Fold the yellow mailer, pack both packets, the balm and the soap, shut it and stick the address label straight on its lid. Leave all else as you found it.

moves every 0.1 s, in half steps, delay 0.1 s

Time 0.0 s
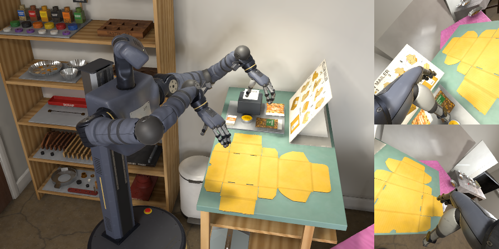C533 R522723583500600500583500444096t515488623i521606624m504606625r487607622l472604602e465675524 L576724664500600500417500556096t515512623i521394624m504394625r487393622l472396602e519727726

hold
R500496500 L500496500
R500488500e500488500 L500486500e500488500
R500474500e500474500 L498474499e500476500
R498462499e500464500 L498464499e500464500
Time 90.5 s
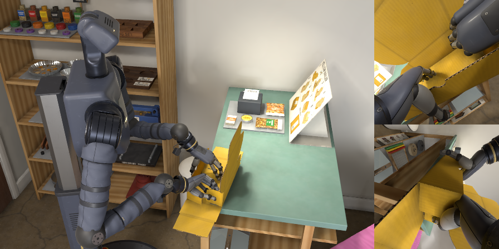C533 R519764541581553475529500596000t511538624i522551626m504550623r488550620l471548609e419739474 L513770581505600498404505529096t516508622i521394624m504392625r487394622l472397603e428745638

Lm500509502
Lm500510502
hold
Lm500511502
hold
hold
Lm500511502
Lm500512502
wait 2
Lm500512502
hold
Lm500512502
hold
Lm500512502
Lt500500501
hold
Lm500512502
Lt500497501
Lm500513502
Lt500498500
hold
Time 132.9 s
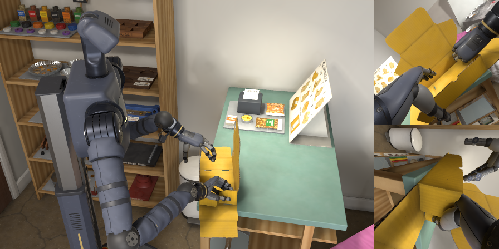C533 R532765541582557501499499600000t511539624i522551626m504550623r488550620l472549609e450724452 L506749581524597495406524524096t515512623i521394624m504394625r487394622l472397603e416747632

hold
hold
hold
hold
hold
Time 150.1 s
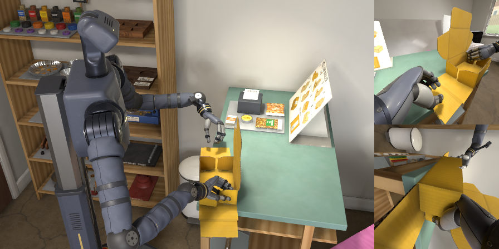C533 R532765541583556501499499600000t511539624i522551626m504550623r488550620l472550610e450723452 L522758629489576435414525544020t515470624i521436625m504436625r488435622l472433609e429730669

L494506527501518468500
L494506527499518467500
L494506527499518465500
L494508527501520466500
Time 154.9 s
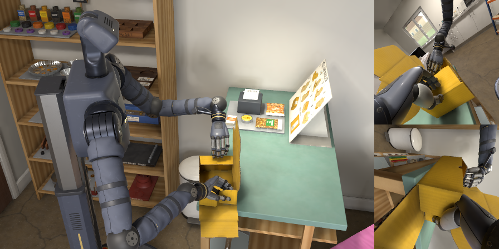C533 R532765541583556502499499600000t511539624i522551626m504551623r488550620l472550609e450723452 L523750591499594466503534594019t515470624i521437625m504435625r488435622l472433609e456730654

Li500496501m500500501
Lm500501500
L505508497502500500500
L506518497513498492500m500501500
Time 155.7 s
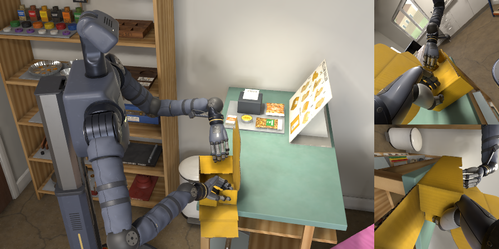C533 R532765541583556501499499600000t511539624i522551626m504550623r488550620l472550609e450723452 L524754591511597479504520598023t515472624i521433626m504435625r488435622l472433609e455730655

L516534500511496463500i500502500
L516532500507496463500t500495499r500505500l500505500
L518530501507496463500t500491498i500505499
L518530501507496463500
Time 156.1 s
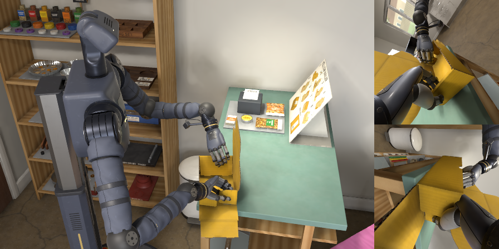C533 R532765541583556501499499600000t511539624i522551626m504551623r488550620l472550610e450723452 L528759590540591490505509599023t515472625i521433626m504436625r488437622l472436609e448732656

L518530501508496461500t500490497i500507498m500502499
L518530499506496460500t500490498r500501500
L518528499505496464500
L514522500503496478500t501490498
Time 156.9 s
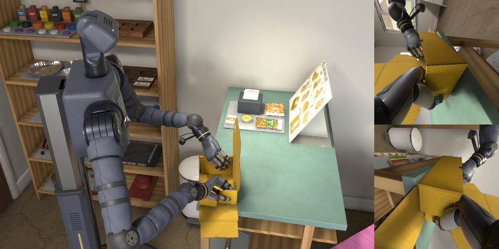C533 R532765541583556501499499600000t511539624i522551626m504551623r488550620l472550610e450723452 L532764590570572497503501600020t515471624i521435625m504437624r488440622l472438609e436737656

L510512501500500500500t500493498
L514518502501500494500t501492498
L518522503502500488500t501491498i500505499
L516524502t501489497i500506499
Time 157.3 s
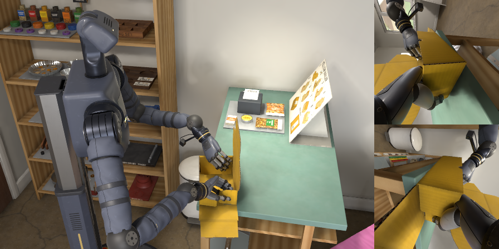C533 R532765541583556501499499600000t511539624i522551626m504551623r488550620l472550610e450724452 L533765590572569497503501600021t515471624i520434625m504437624r488440622l472438609e435737656

L512522504t501487497i500507499
L510524503502500500500m500502500
L510526503i500508498
L510526503
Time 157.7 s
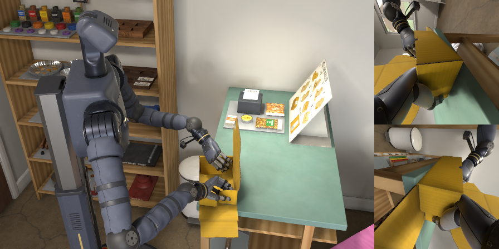C533 R532765541583556501499499600000t511539624i522551626m504551623r488550620l472550610e450724452 L534766590575566497504501600021t515471624i520433625m504437625r488440622l472438609e435737656

Lt501488497i501507498
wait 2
L509516505t503478493i500512497m500504498
L509508507t504468487i500518495m500507497
L509504507t504467487
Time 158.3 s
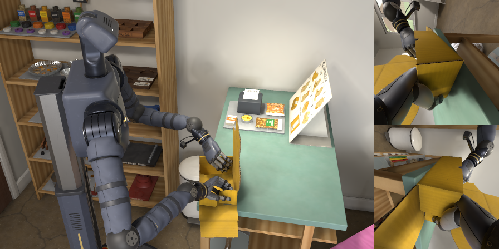C533 R532765541583556501499499600000t511539624i522551626m504551623r488550620l472550610e450724452 L534766590574567497504501600021t515471624i521433625m504437625r488440622l472438609e435737656

L509500507i499519494m500508497
L509502507t503468486i499520493
L509502507t502468486m501509497
L507502507t502468485i500520493r500505498
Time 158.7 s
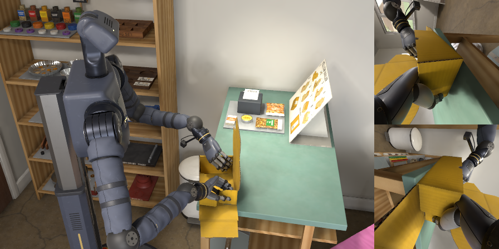C533 R532765541583556501499499600000t511539624i522551626m504551623r488550620l472550610e450724452 L534765591574568497504501600016t516467624i521435625m504438624r488440622l472438609e435737657

Lt502467484i499521492m501510496r500507497l500501500
Lt502466483i499522492m500510496l500502500
Lt502465482m500510496r501505498
hold
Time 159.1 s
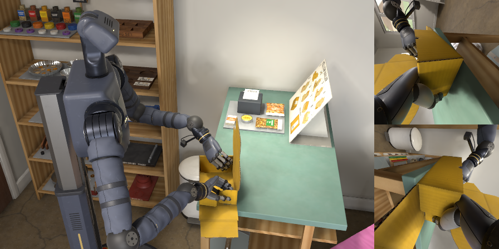C533 R532765541583556501499499600000t511539624i522551626m504551623r488550620l472550610e450724452 L534765591573568498503500600012t516466623i522439624m504440624r487442621l472439609e435737657

hold
hold
hold
hold
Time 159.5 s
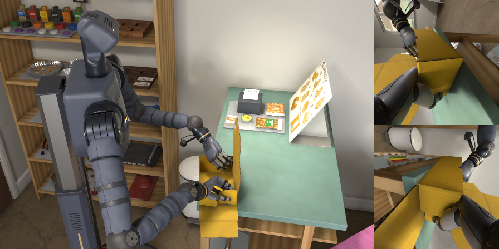C533 R532765541583556501499499600000t511539624i522551626m504551623r488550620l472550610e450724452 L534765591573568498503500600010t516465623i523440624m504441624r488443621l472440609e435737656

hold
L506508501t500482493i498509497m500504499r500502499
L506512499t500501500i500500501m500500501r500500501
L505516497t500501500i500498500m500498500r500498500l500498500
L505520497t500501500i501497500m500497500r500497500l500497500
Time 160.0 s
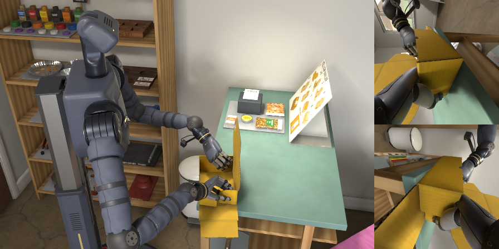C533 R532765541583556501499499600000t511539624i522551626m504551623r488550620l472550610e450724452 L534765591573568498503500600011t516467623i522440625m504441624r488443621l472440609e435737656

L505524497
L504526499t500499499i501500500m500499500
L506526499i500502500
Lt501497499
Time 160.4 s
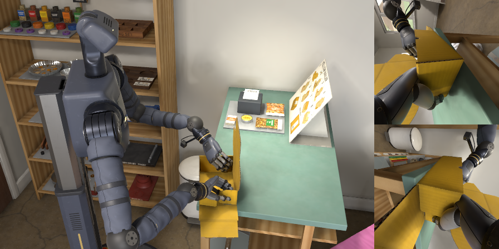C533 R532765541583556501499499600000t511539624i522551626m504551623r488550620l472550610e450724452 L534766591573568497503501600018t516470624i523437625m504438624r488440621l473437609e436737656

Lt501496499
Lt501495499
Lt500500501i498501501m500501502r500502501l500504500
L506516503t499501501i498502501m500502501r500503501l500505500
L506508503i498503501m500503501r500504500l500505500
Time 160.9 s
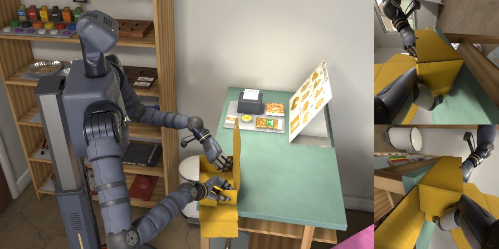C533 R532765541583556501499499600000t511539624i522551626m504551623r488550620l472550610e450724452 L534766590573569497503501600017t516471624i523439625m504439624r488440621l473437609e436737656

L505504505i500505500m500505500r500505500l500505500
L505500507i500506500m500505500r500505500l500505500
L505502509i500502500m500505500r500505500
L505504509
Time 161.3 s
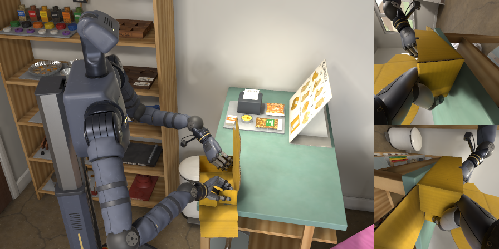C533 R532765541583556501499499600000t511539624i522551626m504551623r488550620l472550610e450724452 L534765591573568497504500600015t515472625i521442626m504443626r488445622l472445609e436737656

L507504509t502484496i499511496m500504498r500503499l500502500
L507504511t503469488i499519492m500508495r501505498
Lt505460481i498524488m500511493r501507497
Lt504463482
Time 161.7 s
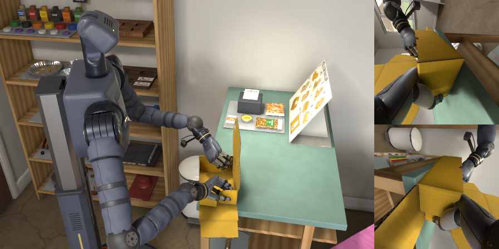C533 R532765541583556501499499600000t511539624i522551626m504551623r488550620l472550610e450724452 L534765591574568497504500600009t515468624i522444626m504444626r487446622l472447609e435737657

Lt504465482i497519491m501509496r501507496l501503499
hold
Lt504465482
Li498520490l501503499
hold
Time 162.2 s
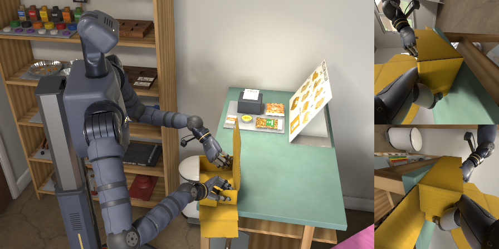C533 R532765541583556501499499600000t511539624i522551626m504551623r488550620l472550610e450724452 L534765591574568498503499600003t515466623i522448625m504447624r488447621l473448609e435737657

hold
L505510505
L505514505
L503518505
L505522505e492504497
L503526505
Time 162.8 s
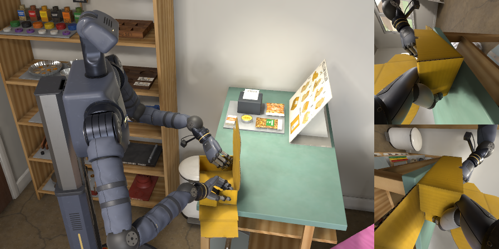C533 R532765541583556501499499600000t511539624i522551626m504551623r488550620l472550610e450724452 L534765591574567498503500600003t515466623i522448625m504447624r488448621l473448609e435737657

L503528505
L504530503t505464482i497520490r500504498l500502499
L504532503
hold
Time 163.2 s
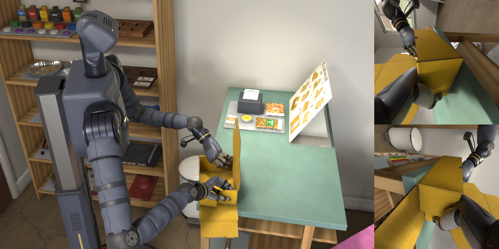C533 R532765541583556501499499600000t511539624i522551626m504551623r488550620l472550610e450724452 L534765591574567498502500600003t514466623i522448625m504448624r488447621l472448609e435737656

hold
L504532501t503480493i499510496m500504498r501502499l501501500
L504532499t501500500i501500500m500501500r501500500l501500500
L505532497t500501500i500498500m500498500r500498500l500498500
L505532495t501502500i500497500m500497500r500497500
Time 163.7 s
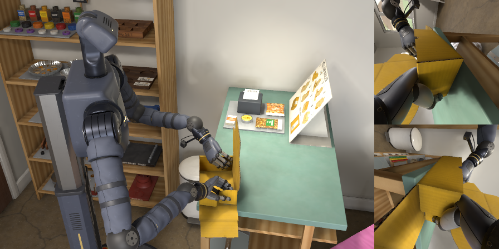C533 R532765541583556501499499600000t511539624i522551626m504551623r488550620l472550610e450724452 L534766591573568498502500600006t513469624i522448625m504447624r488447621l472448609e435737655

Lt501502499i500496500m500495500r499495500l499495500
L504524501t502502499i500492500m500493500r500491500l500492500
L505514505t502500500i500492500m500493501l500488500
L505504509l500492500
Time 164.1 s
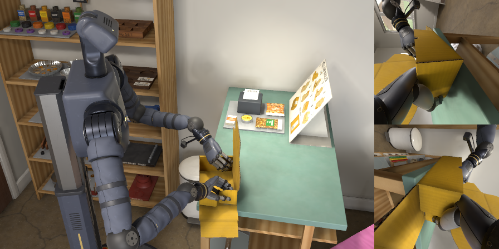C533 R532765541583556501499499600000t511539624i522551626m504551623r488550620l472550610e450724452 L534766590572569497503501600015t514473623i521443625m504443624r487442621l472443609e436737655

L505498509t501499501l500495500
L505496509t500497500
L505498509t500497500m500499500
Lt500498500
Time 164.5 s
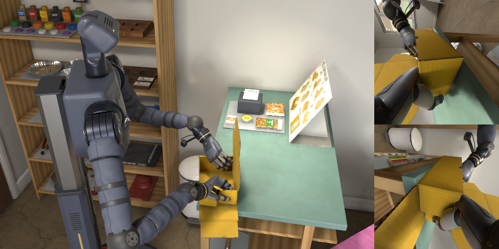C533 R532765541583556501499499600000t511539624i522551626m504551623r488550620l472550610e450724452 L534765592573568498503500600018t515471624i521438625m504438625r488437621l472434609e435737656

hold
hold
L488480500t500506500i500493500m500494500r500493500l500494500
L474456500
L468444499
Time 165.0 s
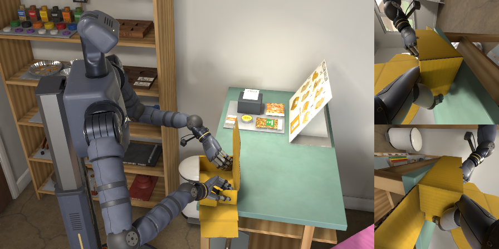C533 R532765541583556501499499600000t511539624i522551626m504551623r488550620l472550610e450724452 L534764592574567498503500600018t515470624i521437625m504437625r488437621l472434609e434737658

L468448498499500504500m500498500e487498508
L477456489500500514500
L487464480500500526500
L499478476501500535500
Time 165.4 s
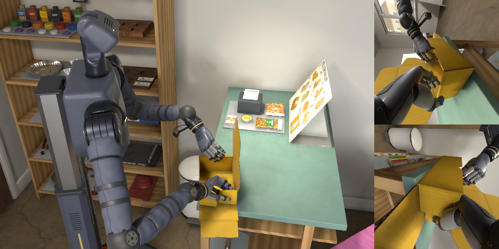C533 R532765541583556501499499600000t511539624i522551626m504551623r488550620l472550610e450724452 L526753592573569497503500600029t515475624i521431625m504431625r488430621l472428609e433736660

L506490475503500537500
L510496475503500539500
L510498475502500541500
L510496473501500538500
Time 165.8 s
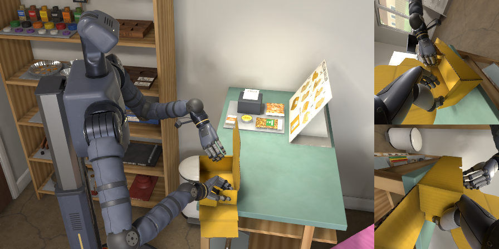C533 R532765541583556501499499600000t511539624i522551626m504551623r488550620l472550610e450724452 L524749586550586499503500600030t515475624i521431625m504431625r488430621l472428609e446734655

L508496473501500538500
L508498473503500539500
L510498475503498539500
L510498475501498538500
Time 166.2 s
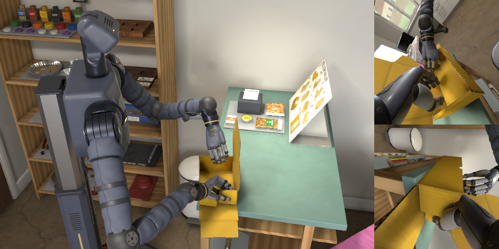C533 R532765541583556501499499600000t511539624i522551626m504551623r488550620l472550610e450724452 L524748581524597500503499600030t515475624i521431625m504431625r488430621l472428609e460731648

L510498475501500536500
L508500485501500522500
L505502495
hold
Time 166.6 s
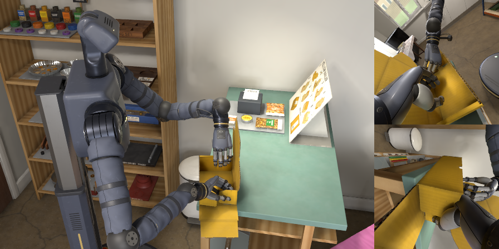C533 R532765541583556502499499600000t511539624i522551626m504551623r488550620l472550610e450724452 L524747576500600501503499600030t515475624i521431625m504431625r488430621l472428609e469727641

L504504501500500500500
hold
L506506499t500505500i500495500m500495500r500495500l500495500
L504522499t500513500i500488500m500487500r500488500l501490500
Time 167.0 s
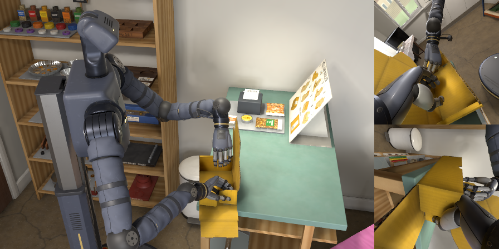C533 R532765541583556501499499600000t511539624i522551626m504551623r488550620l472550610e450723452 L524747576500600501503499600030t515475624i521431625m504431625r488430621l472428609e468727641

L504542501
L504552501l501494500
L504552499l500496500
L504552499
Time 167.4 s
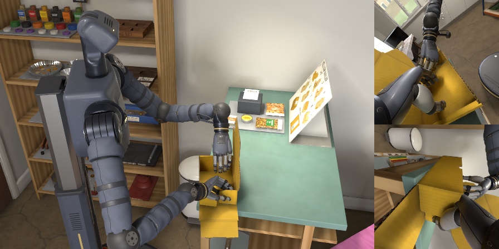C533 R532765541583556501499499600000t511539624i522551626m504551623r488550620l472550610e450724452 L524753576500600501503499600052t515487624i521420625m504419625r488419621l473419609e466729640

L504550499
L504548501
L504542501
L504534499
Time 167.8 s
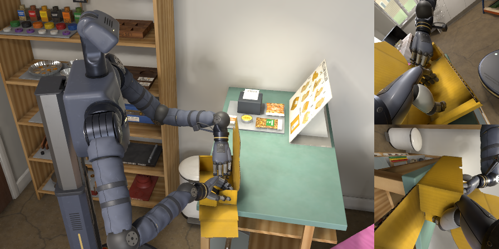C533 R532765541583556501499499600000t511539624i522551626m504551623r488550620l472550610e450724452 L524764576500600501503499600055t515488624i521419625m504418625r488418621l473416609e464731640

L504528499
L504526501
L504528501
L504530503i499499501
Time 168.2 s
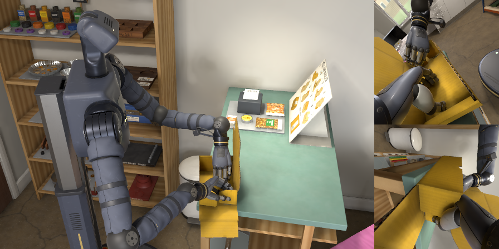C533 R532765541583556501499499600000t511539624i522551626m504551623r488550620l472550610e450723452 L525770576500600500503500600054t515488624i522419625m504419625r488418621l473416609e462732639

Lt500499501i499498501
Lm500498501
Li499497501
Lm500498501
R503528496t506529487i497482492m501494498 Li498496501
R505522497t502511497i499494498m500498499r500499500l500499500 Lt500498500
R507516495t500499500i500501500m500501500r500501500l500501500
